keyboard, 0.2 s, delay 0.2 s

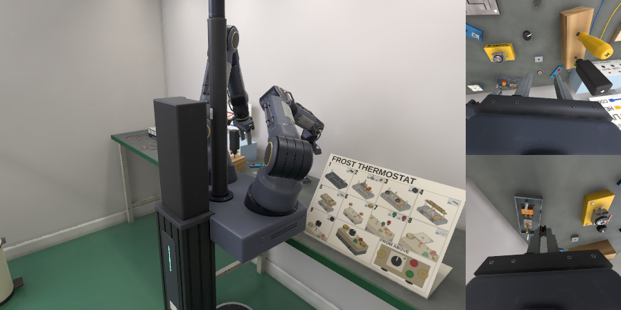R 312 509 1409, -19 91 36, -88 0 -48, 12. L 63 401 1440, 16 94 30, -56 -17 81, 45. Base. Camera 612, 0 31 95, 100 0 0

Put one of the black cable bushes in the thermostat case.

R> f3 e2 x3
